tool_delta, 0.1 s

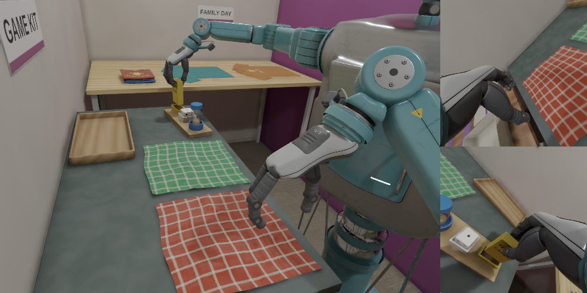R -149 283 1052, -1 100 0, -88 -1 -47, 17, tips 16 29 125, 22 61 126, 5 62 126. L 112 267 317, 0 100 -2, 94 0 35, 70, tips 15 -5 125, 21 -89 126, 4 -89 125. Base. Camera 425, 3 46 89, 100 -7 0

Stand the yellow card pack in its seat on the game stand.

R497498508500500498485t501517495i499489497m500494498 L500500500500500500501t500500500i500500500m500500500
